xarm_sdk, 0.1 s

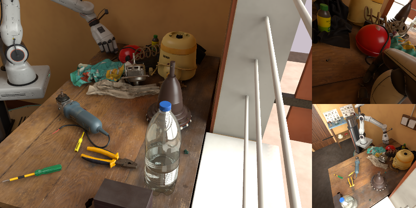R 595 83 758, 22 11 -97, 46 -89 0, 5, tips 24 48 155, 25 86 157, 9 62 105, -14 57 94, -30 55 84. Base. Camera 589 -1586 1511, 14 81 -56, 99 -15 3
arm.set_servo_cartesian([595.0, 82.8, 757.9, 179.7, -14.4, 27.5])
arm.set_gripper_position(30)
arm.move_thumb(24.3, 47.7, 154.5)
arm.move_index(25.3, 86.0, 156.6)
arm.move_middle(9.2, 61.7, 105.5)
arm.move_ring(-14.3, 57.1, 93.6)
arm.move_little(-30.3, 55.4, 84.2)
base.move(0.0, 0.0, 0.0)

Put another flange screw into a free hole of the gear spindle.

arm.set_servo_cartesian([595.0, 82.8, 757.6, 179.7, -14.3, 27.5])
arm.set_gripper_position(13)
arm.move_thumb(24.3, 50.2, 154.5)
arm.move_index(25.3, 82.5, 156.6)
arm.move_middle(9.1, 61.9, 105.3)
arm.move_ring(-14.3, 57.1, 93.5)
arm.move_little(-29.9, 55.3, 84.3)
base.move(0.1, -0.1, 0.0)
